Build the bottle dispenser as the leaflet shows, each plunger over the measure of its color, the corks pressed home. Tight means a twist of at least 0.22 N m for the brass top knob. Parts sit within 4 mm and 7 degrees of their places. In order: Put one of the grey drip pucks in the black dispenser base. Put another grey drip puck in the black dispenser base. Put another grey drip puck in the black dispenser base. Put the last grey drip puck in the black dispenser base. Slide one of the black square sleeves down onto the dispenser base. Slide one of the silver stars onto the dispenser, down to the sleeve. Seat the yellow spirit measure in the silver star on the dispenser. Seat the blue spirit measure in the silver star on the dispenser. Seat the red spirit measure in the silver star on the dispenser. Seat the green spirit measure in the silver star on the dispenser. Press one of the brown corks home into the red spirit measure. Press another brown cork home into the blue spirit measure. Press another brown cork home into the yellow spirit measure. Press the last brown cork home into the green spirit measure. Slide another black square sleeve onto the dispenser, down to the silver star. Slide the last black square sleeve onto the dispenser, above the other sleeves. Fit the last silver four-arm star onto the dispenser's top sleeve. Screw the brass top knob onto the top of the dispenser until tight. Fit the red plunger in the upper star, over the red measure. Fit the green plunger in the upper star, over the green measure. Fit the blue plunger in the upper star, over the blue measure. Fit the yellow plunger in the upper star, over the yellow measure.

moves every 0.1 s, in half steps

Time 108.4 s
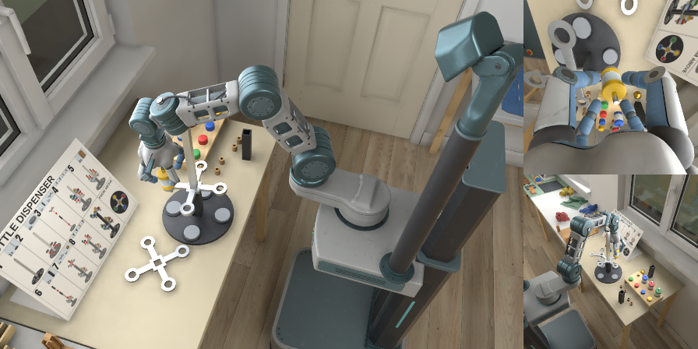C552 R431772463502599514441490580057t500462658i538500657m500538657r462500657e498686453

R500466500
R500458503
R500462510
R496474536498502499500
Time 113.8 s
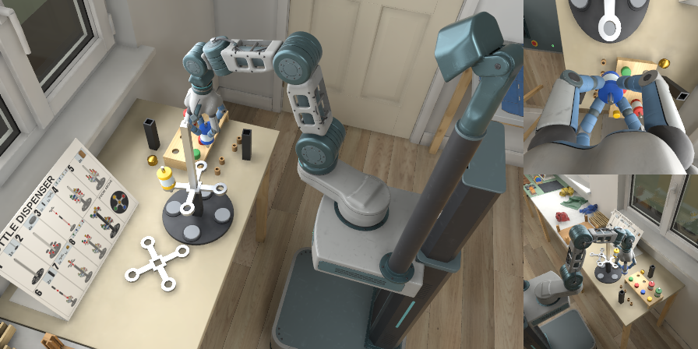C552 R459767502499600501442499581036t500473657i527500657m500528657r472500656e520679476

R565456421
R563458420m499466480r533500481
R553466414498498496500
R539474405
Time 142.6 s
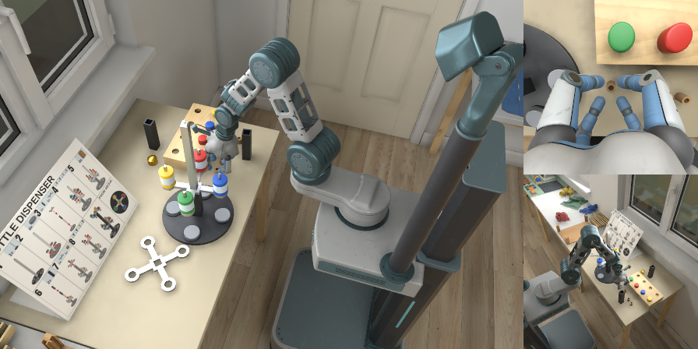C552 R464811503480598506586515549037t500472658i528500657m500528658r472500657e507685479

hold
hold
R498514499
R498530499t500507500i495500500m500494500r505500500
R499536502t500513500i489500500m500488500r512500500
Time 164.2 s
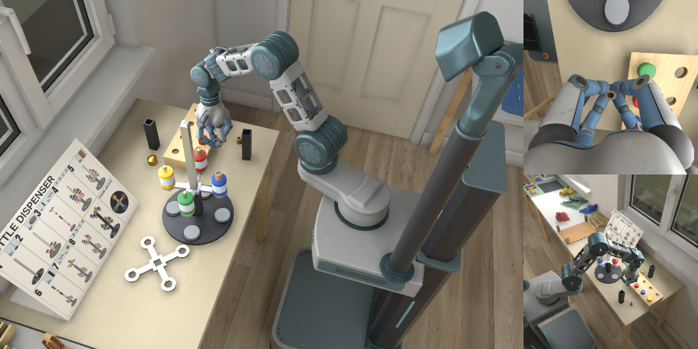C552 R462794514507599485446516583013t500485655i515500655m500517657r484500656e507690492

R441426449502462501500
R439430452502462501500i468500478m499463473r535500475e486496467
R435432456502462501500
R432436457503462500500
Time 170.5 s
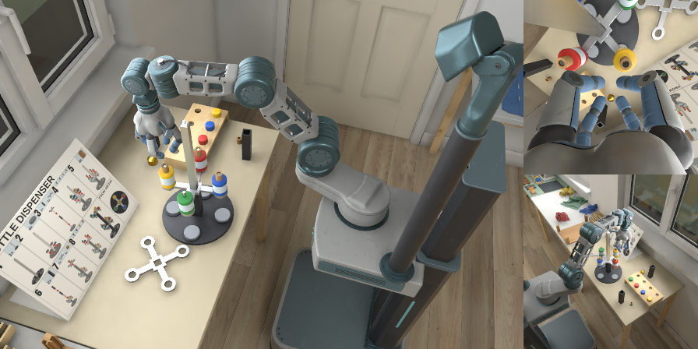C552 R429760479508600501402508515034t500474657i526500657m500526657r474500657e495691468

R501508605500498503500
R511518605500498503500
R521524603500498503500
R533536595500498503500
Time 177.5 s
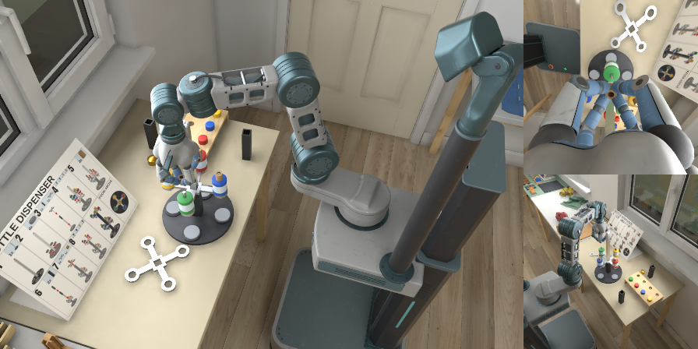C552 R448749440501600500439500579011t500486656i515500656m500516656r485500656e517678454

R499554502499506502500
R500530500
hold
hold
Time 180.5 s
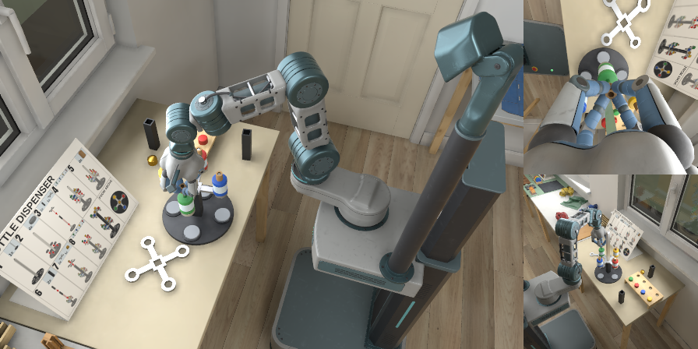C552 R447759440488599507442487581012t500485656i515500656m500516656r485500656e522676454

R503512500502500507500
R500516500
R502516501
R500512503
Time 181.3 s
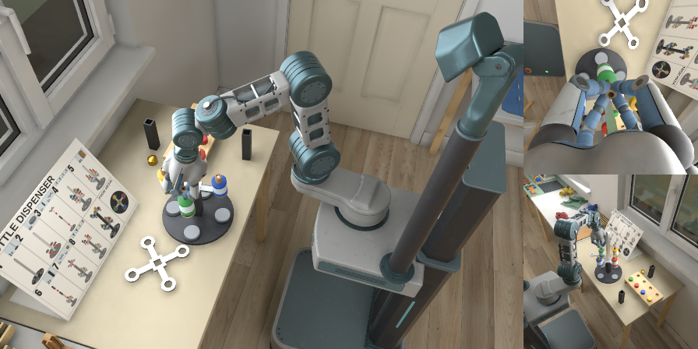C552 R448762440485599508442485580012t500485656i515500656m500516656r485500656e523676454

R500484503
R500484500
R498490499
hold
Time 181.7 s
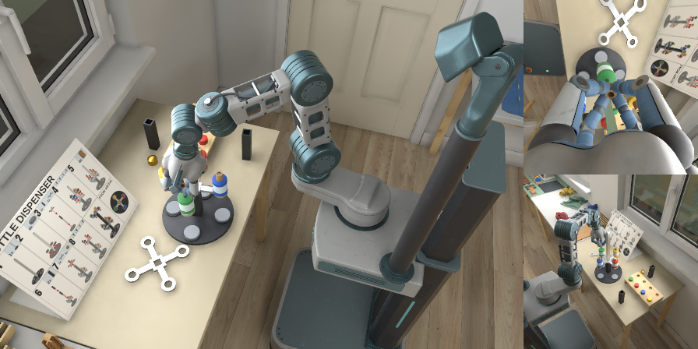C552 R447759440485599508443485580012t500485656i515500656m500516656r485500656e524676455

hold
hold
R500502500497500495500
R499504502493500489500
R499508504493500489500
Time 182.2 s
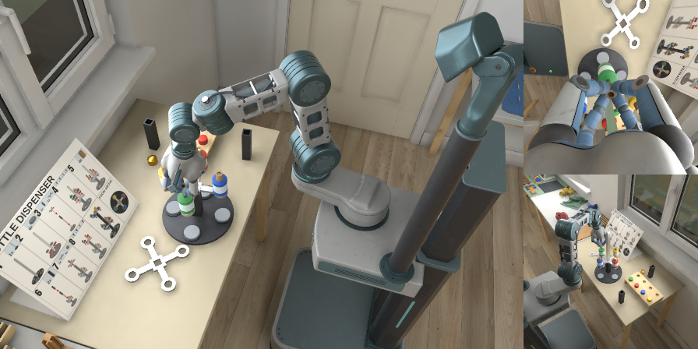C552 R448759440489599506442489581012t500485656i515500656m500516656r485500656e522677455

R500510503494500492500
R500514500
R500516500
R500512500
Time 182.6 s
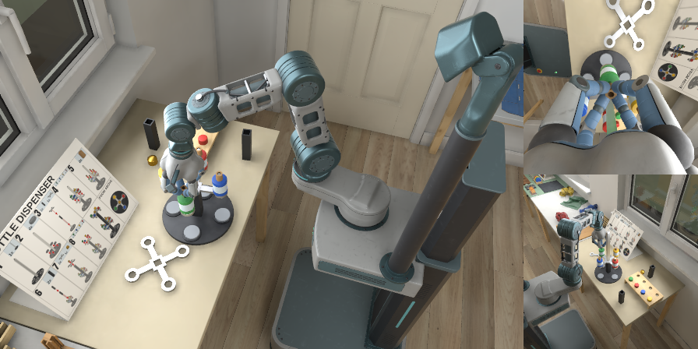C552 R448762440492600503442493581012t500485656i515500656m500516656r485500656e520677455

hold
hold
hold
R500510500
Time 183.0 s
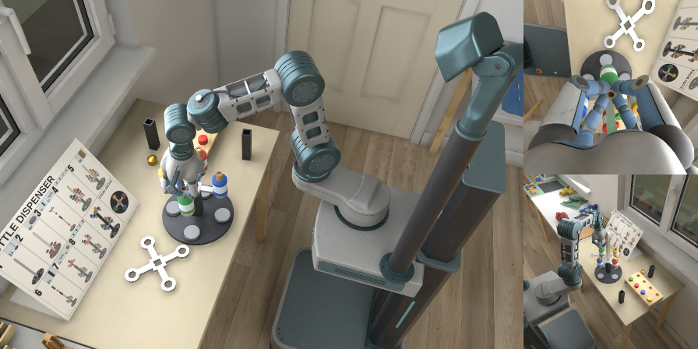C552 R448763440492600503442493581012t500485656i515500656m500516656r485500656e520677455

R500520500
R500526500t500520489i465499474m501464473r534499475
R500526500i465499474r534499475
R500526500i465499474r534499475
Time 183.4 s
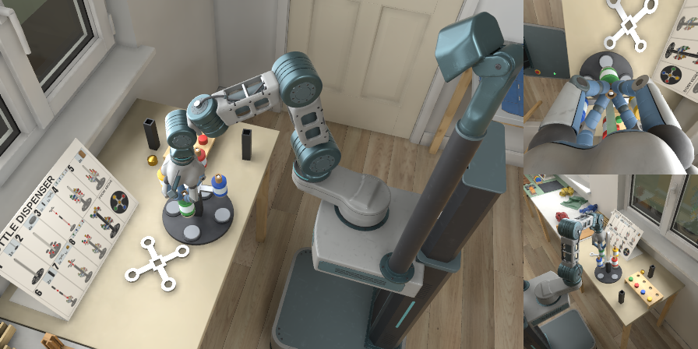C552 R448767440492600503442493581011t500485656i515500656m500516656r485500656e518678455

R500526503i465499473r534499475
R501524506i465499473r534499475
Rt500523485i465500474m500466475
R501516508
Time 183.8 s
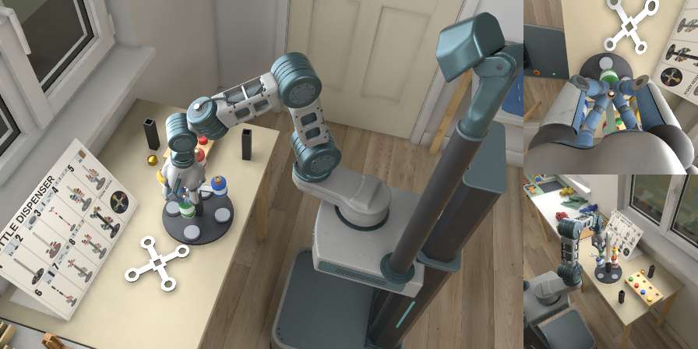C552 R448769439492600503441493581011t500485656i515500656m500515656r485500656e518678455

hold
hold
R501504508
R501494508
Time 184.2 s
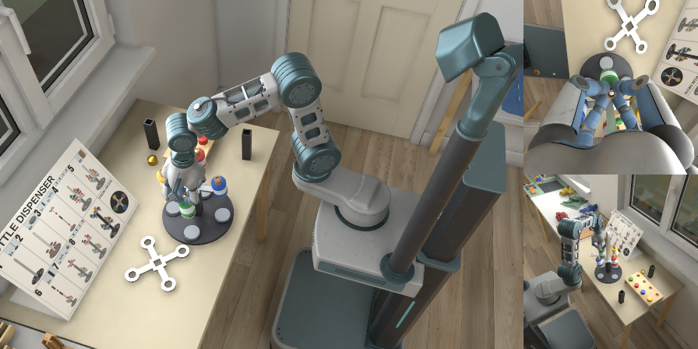C552 R448769440492600503441493581011t500485656i515500656m500516656r485500656e518678455

R499488507
R499484504t500517490i473500482m500473483r527500483
R499488502t500506497i490500495m500490495r510500495
R500496500t500499500i501500500m500501500r499500500
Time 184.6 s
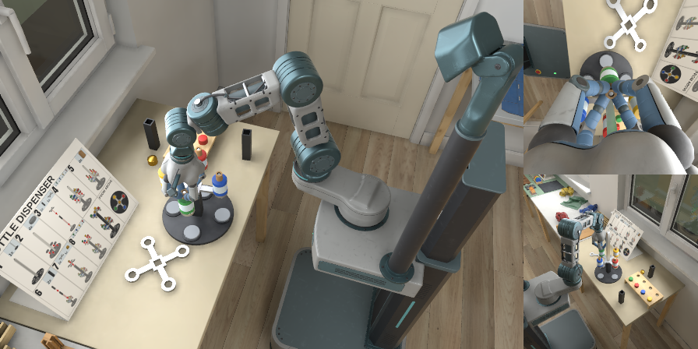C552 R448766440492600503442493581013t500485656i516500657m500517656r484500656e519678455

Rt500497500i503500500m500503500r497500500
Rt500495500i505500500m500504500r495500500
Rt500491501i509500500m500508500r491500500
Rt500491501m500509500r491500500
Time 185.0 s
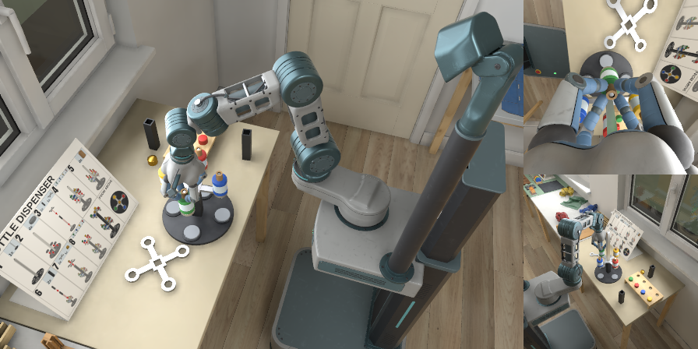C552 R448766440492600503442493581026t500478656i522500657m500522657r478500656e519677455

Rt500494501m500506500r494500501
Rm500502501
hold
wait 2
R500486500
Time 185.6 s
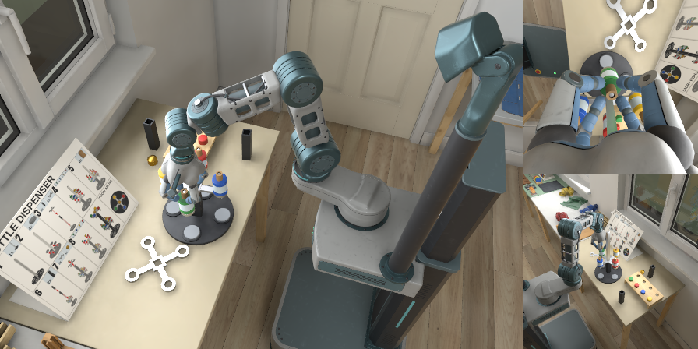C552 R448766440492600503442493581034t500474657i526500657m500526658r473500657e519677455

R503470500
R519460493
R538456485
R559446479502494504500
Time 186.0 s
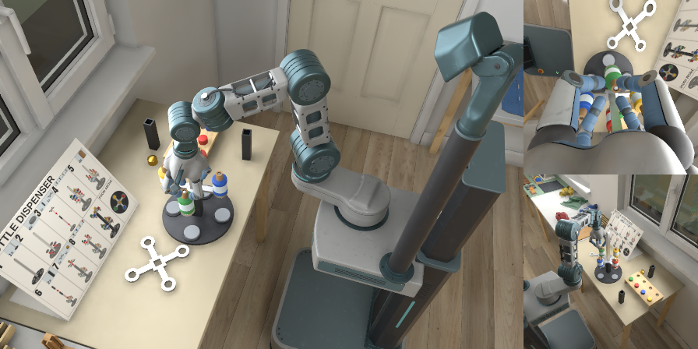C552 R452758438492600503442493581034t500474657i527500657m500526658r473500657e524676456

R573436480502488507500t500494501i505500501m500506500r495500501
R580428488504484508500
R578426500505482509500t500494500i506500500m500506499r494500500
R569426513505480509500t500492500i509500500m500508500r491500500
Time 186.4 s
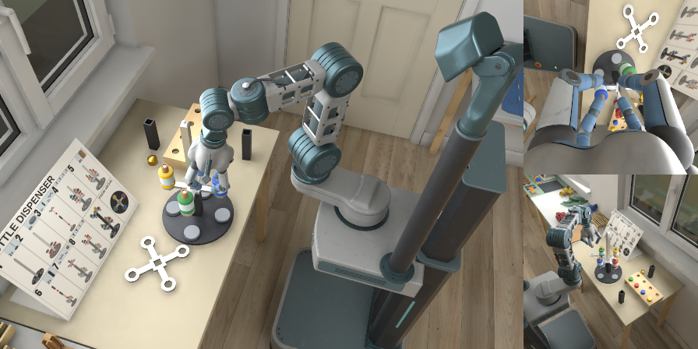C552 R467744436484599504434487574044t500468658i531500658m500531658r469500658e543676462

R564428529507480511500t500497500i504500500m500504500r496500500e543512551
R550432552508478512500t500489500i512500500m500512500r488500500e522510552
R538438573508476512500
R521448590511476512500
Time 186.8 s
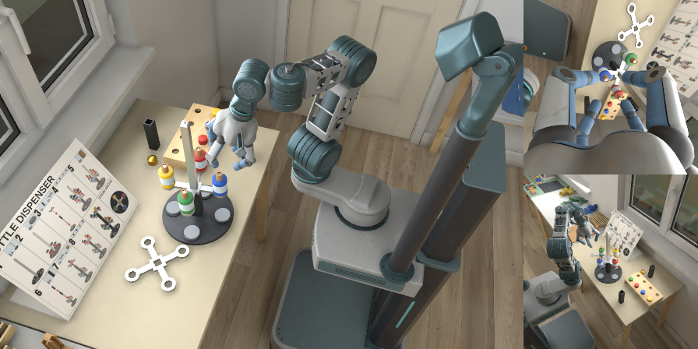C552 R478729446473596504425477561064t500458658i541500658m500541657r459500658e551678474

R507458602513474513500
R493470609514474514500
R486476611516474516500
R483482608517474517500e586502509
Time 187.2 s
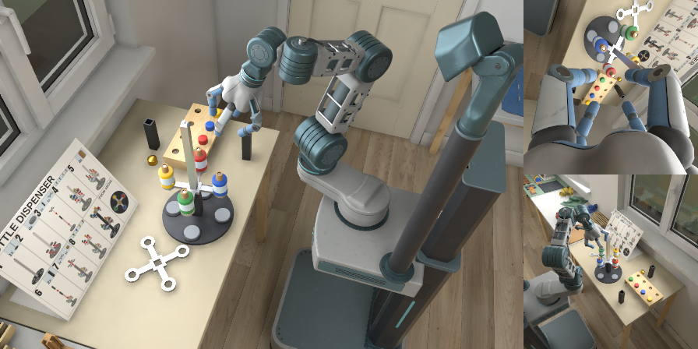C552 R478722465464593506418465546070t500456657i545500658m500545657r455500658e563680479

R483486605516474518500e581494502
R482492607516474518500e566488492
R482494607515474520500
R480500606516472518500
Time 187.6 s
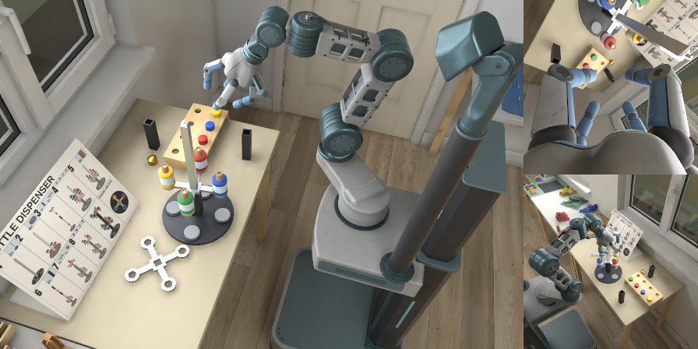C552 R473719491451586509416450522070t500456657i545500657m500545657r455500658e576677478

R482504610517472520500
R481512611519474521500
R482518612519474521500
R486528611522476521500
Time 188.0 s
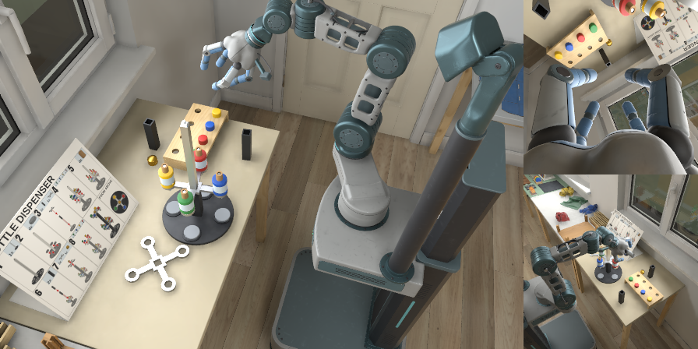C552 R469721514438578509422438498070t500456657i545500657m500545657r455500658e574675479

R493540609523478519500
R506554596523478519500
R519570583523478519500
R536584561524480518500
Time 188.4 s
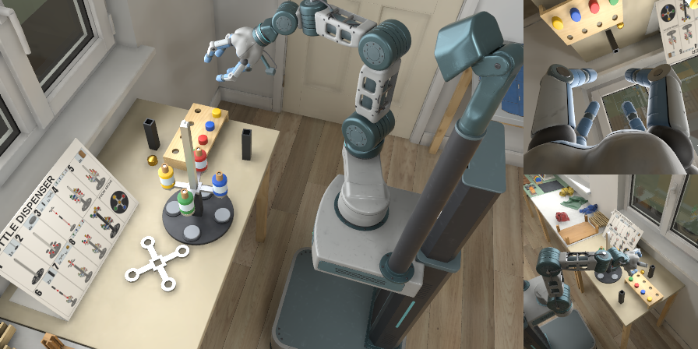C552 R470732534427568510433431474070t500456657i545500657m500545657r455500658e572675486

R549594535523482516500
R556596510523484516500
R562596494524486515500
R564596483523488513500e524514533
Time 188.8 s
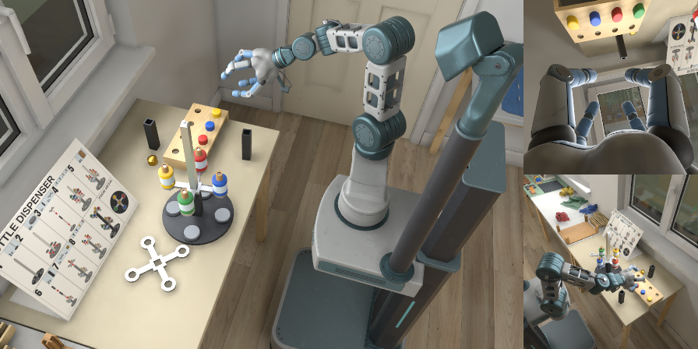C552 R479749538419558511444430456070t500456657i545500657m500545657r455500658e576676491

R563594474521488512500
R562592469520488511500
R559590463520490511500e511544559
R554590459515492510500e514564558
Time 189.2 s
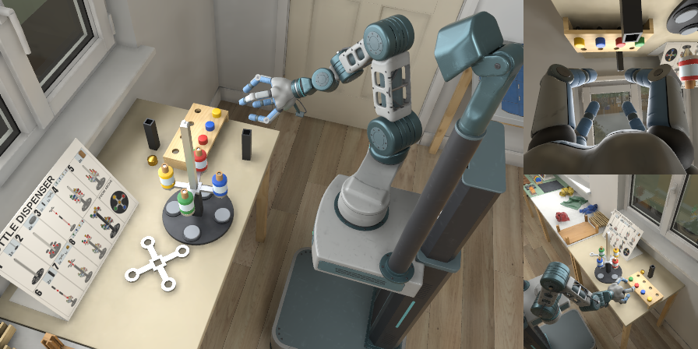C552 R493771532413548512455434439070t500456657i545500657m500545657r455500658e579682502

R555590455512492507500e514576553
R541588456e506576544
R526582459e496574536
R506564471
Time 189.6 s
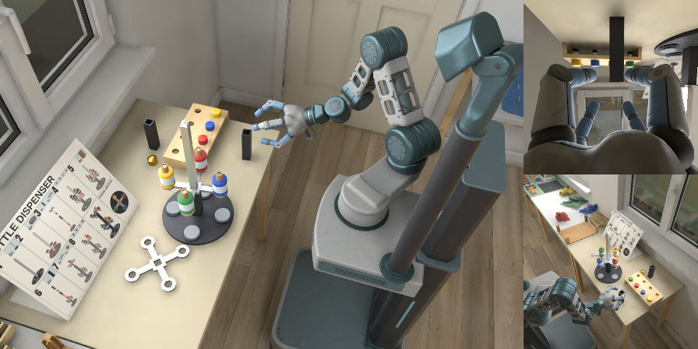C552 R502789523411544512460436434070t500456657i545500657m500545657r455500658e580698511

R489544485500500500500
R484524494
hold
hold
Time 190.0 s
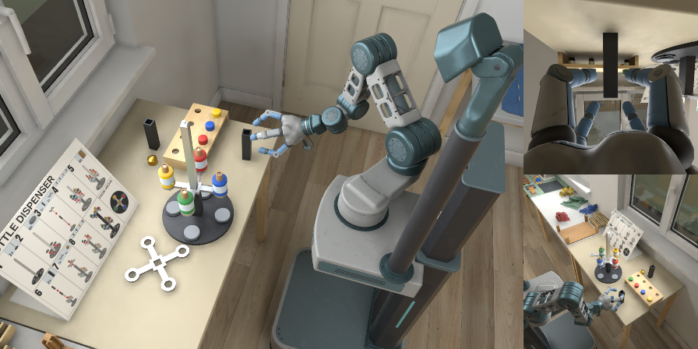C552 R500795521411544512460436434070t500456657i545500657m500545657r455500658e576704514

hold
hold
R486504501
R475508502
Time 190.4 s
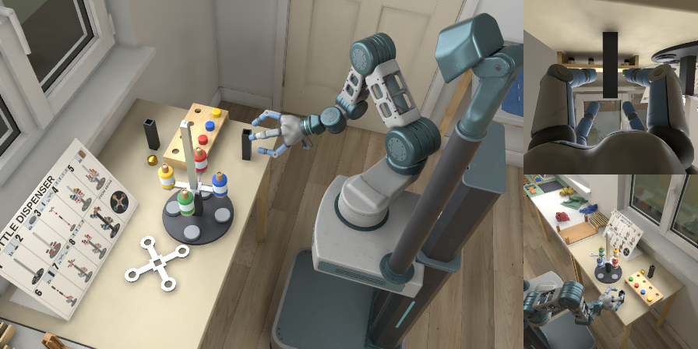C552 R499795521411544512460436434070t500456657i545500657m500545657r455500658e575704514

R465512505
R465512505500498500500
R465510505
R471510504
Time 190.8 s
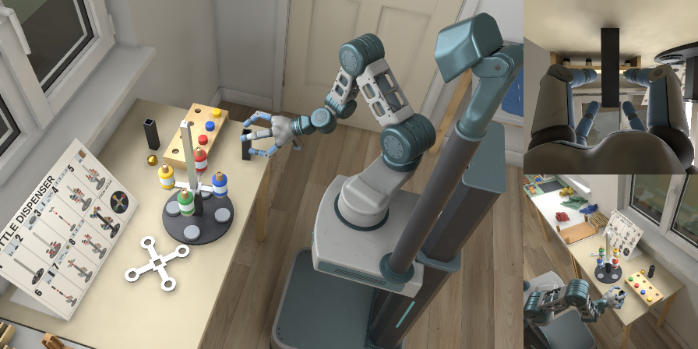C552 R491798522411544511461436434070t500456657i545500657m500545657r455500658e568706516

R483506502
hold
hold
Rt500506500i494500500m500495500r506500500
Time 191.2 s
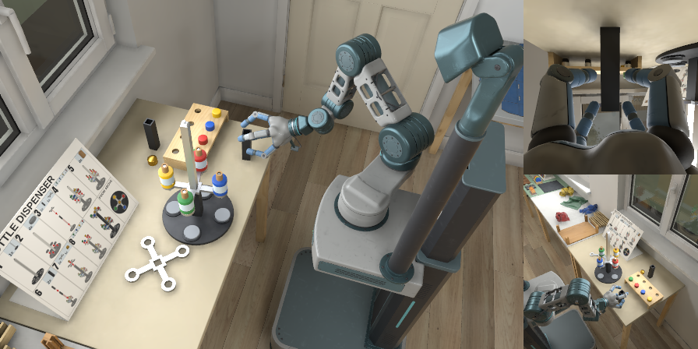C552 R490799522411544511460436434070t500456657i545500657m500545657r455500658e566707516

Rt500512500i488500500m500488500r512500500
Rt500512500i488500500r512500500
Rt500511500i488500500m500488500r512500500
Rt500504499i494500498m500495499r506500498
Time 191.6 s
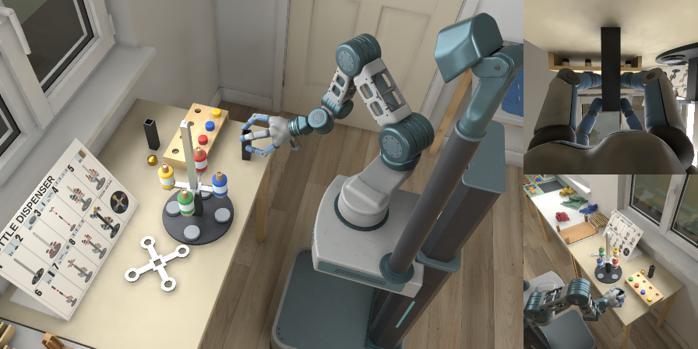C552 R490799522411544511460436434046t500468658i533500658m500533658r467500658e566706516

Rt500512495i480500492m500481493r520500492
Rt500521489i467500482m500468483r532500482
Rt500524487i463500479m500464479r536500479
hold
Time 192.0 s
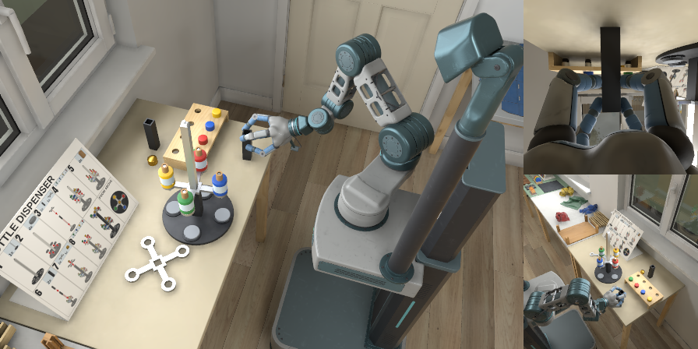C552 R490799522411544511460436434041t500471655i530500656m500531656r471500656e566706516

Rt500522489m500465480
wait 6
R502482501
R505460507
R508434512
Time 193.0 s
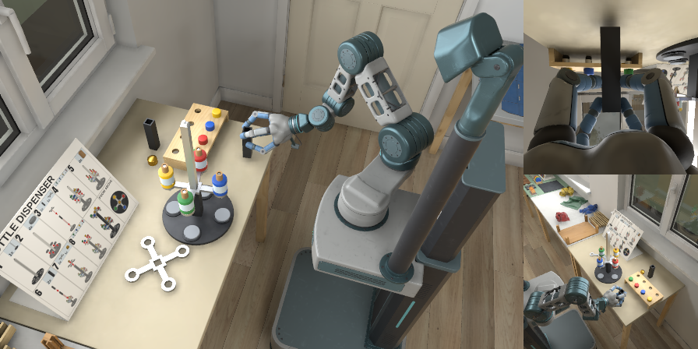C552 R490796522411544511460436434041t500471655i530500656m500531656r471500656e568703515

R507412516
R504398514
R498394509500502500500
R490394500e551434413
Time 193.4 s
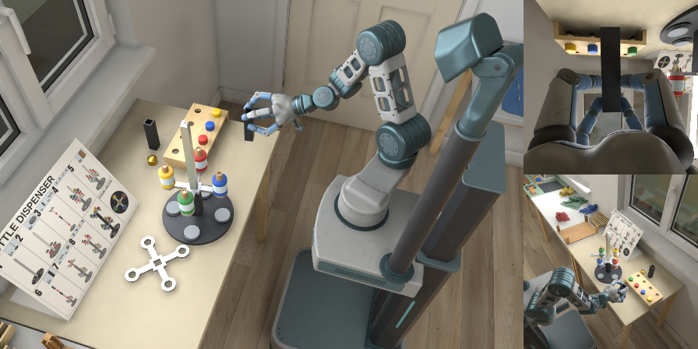C552 R491774525411544512460436434041t500471655i530500656m500531656r471500656e577686503

R479394491e550448411
R473394480
R466400469500502500500
R460406457
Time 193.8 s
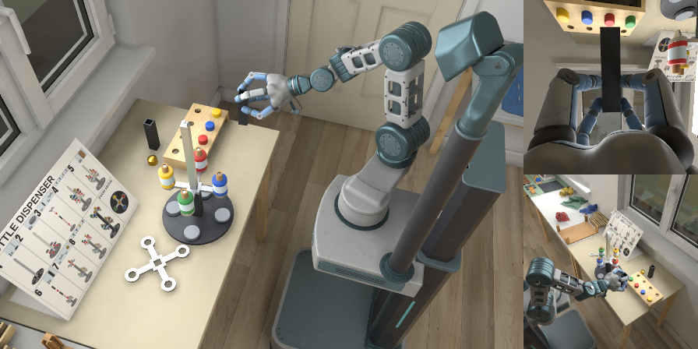C552 R487755523411544512459436435041t500471655i530500656m500531656r471500656e587677485

R464410447t500522490i464500479m501464479r534500481
R467418436500502500500
R474426424
R485438412
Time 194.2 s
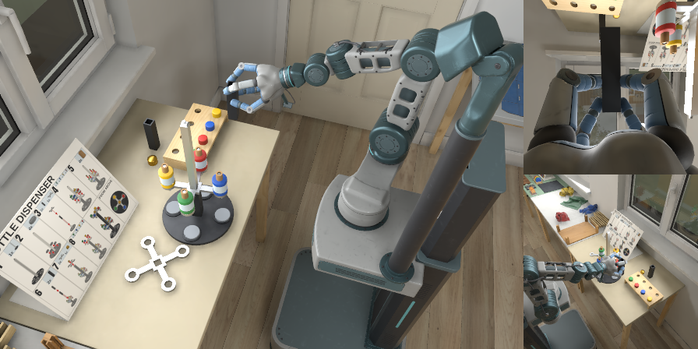C552 R479735508411544514458436435041t500471656i530500656m500531656r471500656e597675475

R493448408
R500460415e538506516
R504468426
R505478444
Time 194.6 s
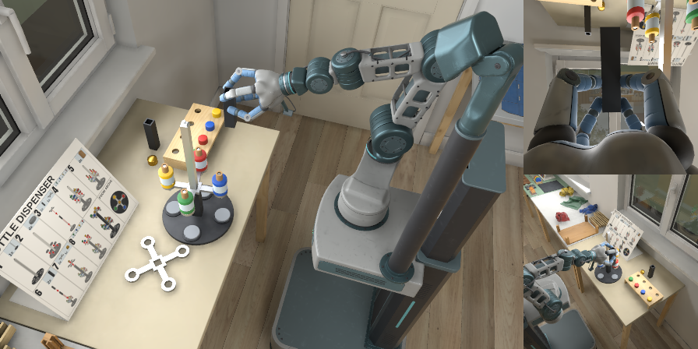C552 R479726490411544514458436435041t500471656i530500656m500531656r471500656e605676478

R502486463
R500494482
Rm501464479
Rm501464479
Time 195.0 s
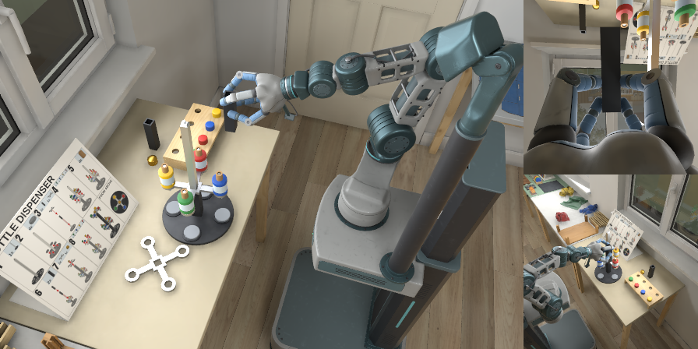C552 R479724485411544514458436435041t500471656i530500656m500531656r471500656e606677480

Rm501464479
Rm501464479
Rm501464479 B496500500
Rm502464479 B483500500
Rt500521490m502464479 B469500501
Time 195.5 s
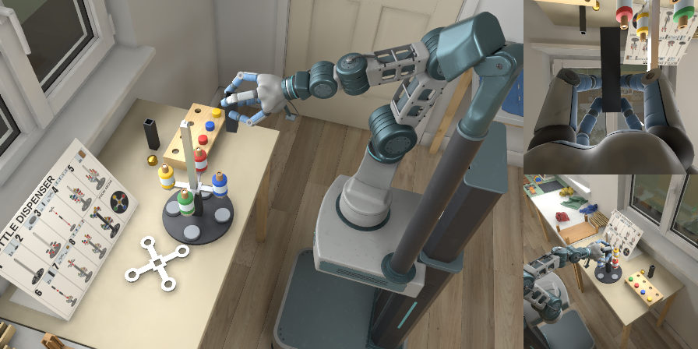C552 R481724485411544514458436435041t500471656i530500656m500531656r471500656e609677479

Rm502464478 B460500502
Rm502464478 B460500502
Rm502464478 B469500501
Rm502464479 B484500501
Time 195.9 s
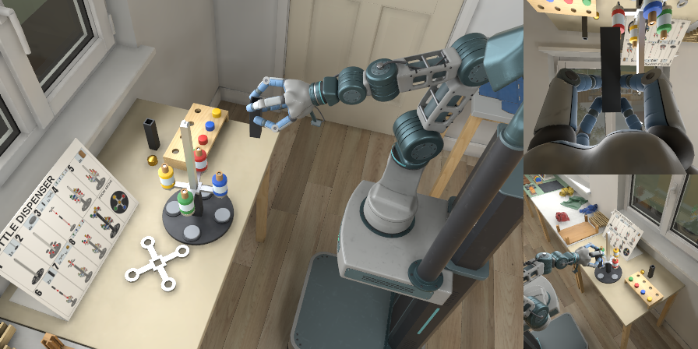C552 R498723479411544514459436435041t500471656i530500656m500530656r471500656e625677474

Rm502464478
Rm502464478
R500500500m502464478
Rm502464478
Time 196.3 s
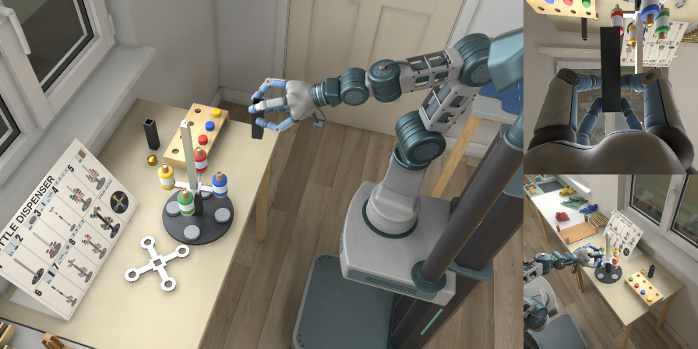C552 R498724479411544513459436435041t500471656i530500656m500530656r471500656e626677474

Rm502464478
Rm502464478
Rm502464478
Rm502464478
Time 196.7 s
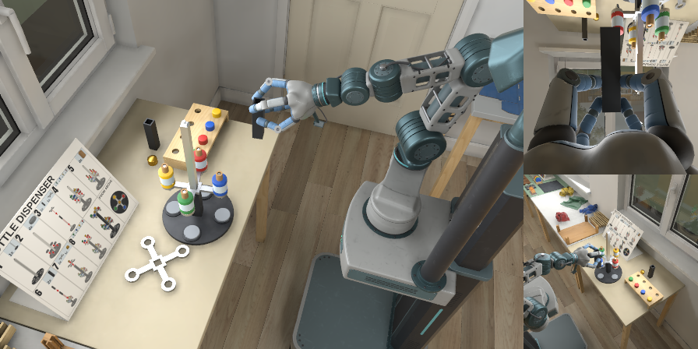C552 R499724479411544514459436435041t500471656i530500656m500530656r471500656e626677474

Rm502464478
Rm502464478
Rm502464479r533500482
Rm502464479
Rm502464479e500504513
Rm502464479
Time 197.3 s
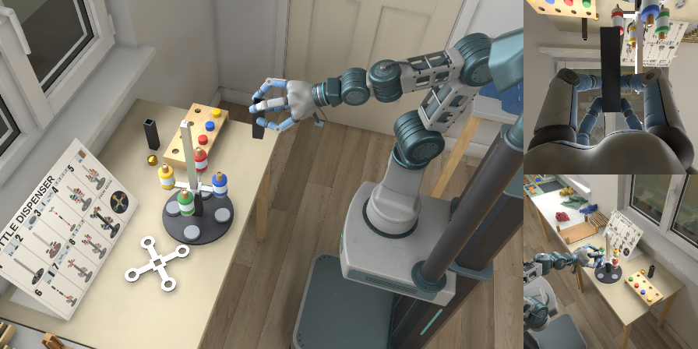C552 R499724479411544513459436435041t500471656i530500656m500530656r471500656e626677475

Rm502464479
Rm502464478
Rm502464478
Rm502464478
R498498499m502464478
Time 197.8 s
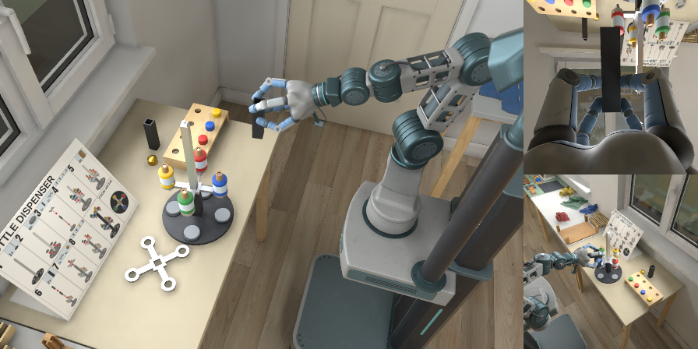C552 R498724479411544514459436435041t500471656i530500656m500530656r471500656e626677476

R493486496m502464478
R481472495m503464478
R468448492t500521491m503464478
R458428488m503464478
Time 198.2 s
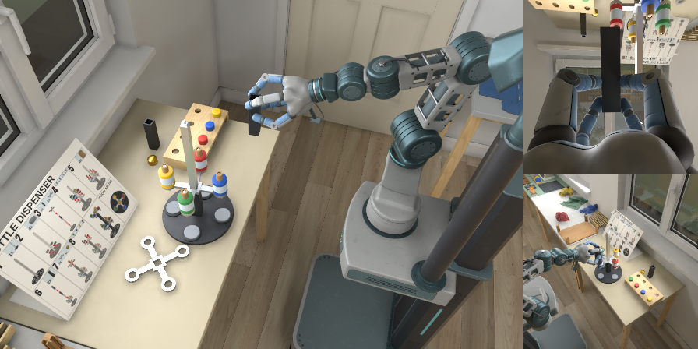C552 R496720478411544513459436435041t500471656i530500656m500530656r471500656e623677477

R450416485m503464478
R446412484m503464478
R443412481m503464478
R440414479m503464478
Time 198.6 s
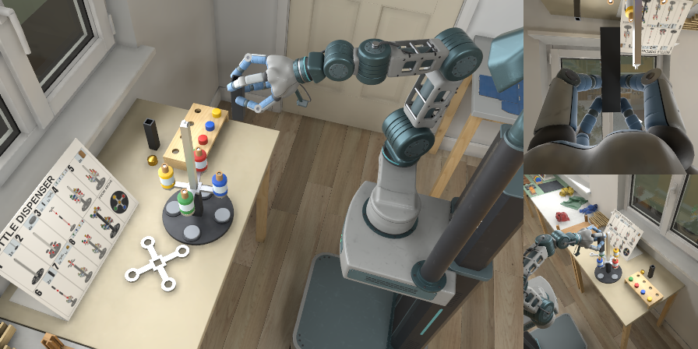C552 R485702475411544513458436435041t500471656i530500656m500530656r471500656e611676478

R435422475m503464478
R430434468m503464478
R419460459m503464478
R412486456m503464478
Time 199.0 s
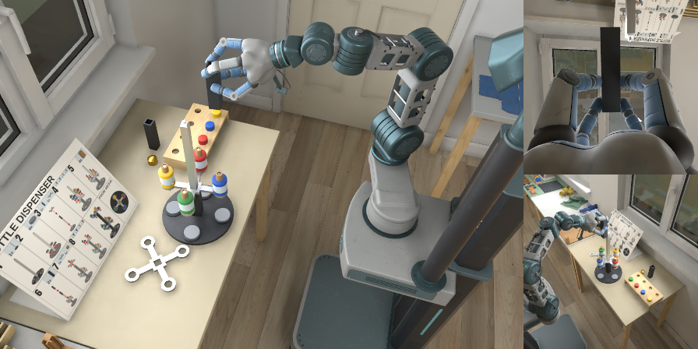C552 R469686468412545513458436435041t500471656i530500656m500530656r471500656e592675475

R417506460m503464478
R432512467m503464478
R452512476m503464478
R469512484m503464478
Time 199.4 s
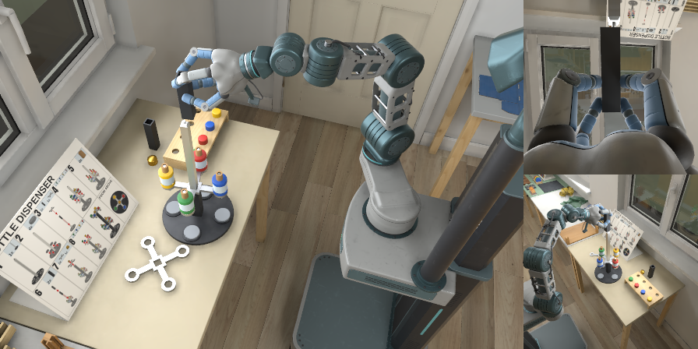C552 R454688461411544513458436435041t500471656i530500656m500530656r471500656e576676471

R482508493m503464478r533499482
Rm503464478r533499482
Ri463499478m503464478r533499482
Rm503464478r533499482
Rm503464477r533499482
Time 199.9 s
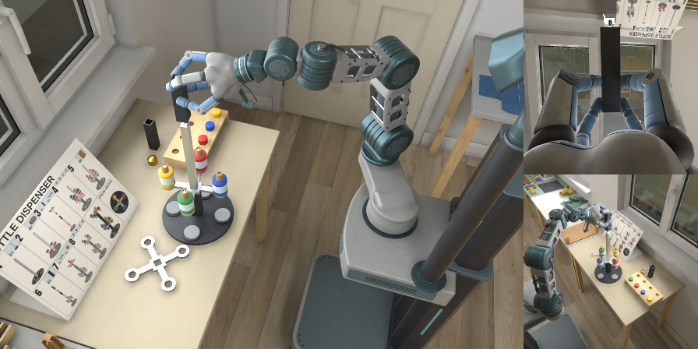C552 R451689460411544514459436435041t500471656i530500656m500530656r471500656e574676470

R502504501m503464477r533499482
R503508503499498502500m503464478r533499482
R503516503i463499478m503464478r533499482
R503524500i463499478m503464478r533499482
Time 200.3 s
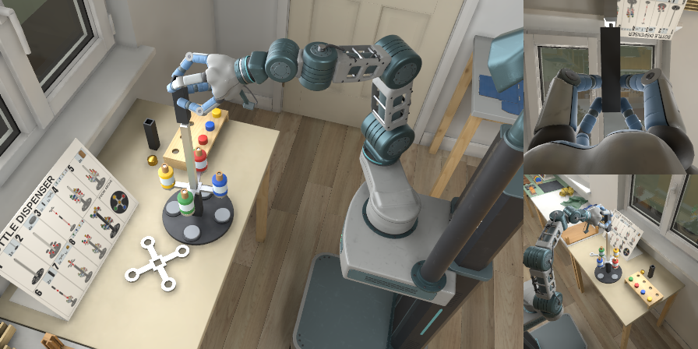C552 R452691460411543513459435435041t500470656i530500656m500530656r471500656e576676470

R500528497i463499478m503464478r533499482
R500530500i463499478m503464478r533499482
R502540501i463499478m503464478r533499482
R500556500i463499478m503464478r532499482
